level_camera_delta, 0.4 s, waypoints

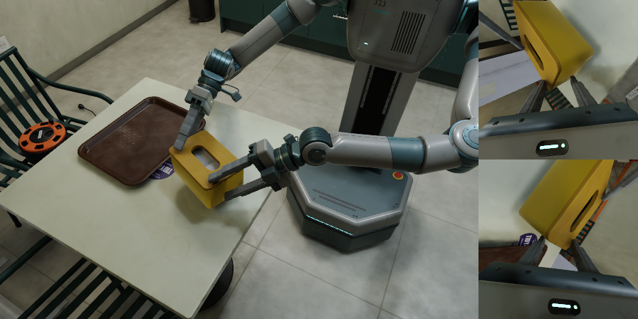R -175 704 703, -41 58 -70, -2 -78 -63, 67. L -59 709 563, -86 51 -4, 51 85 -12, 63. Camera 823, -1 73 68, 100 2 0

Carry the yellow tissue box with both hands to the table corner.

R470493394496475498498 L481491433503477503498
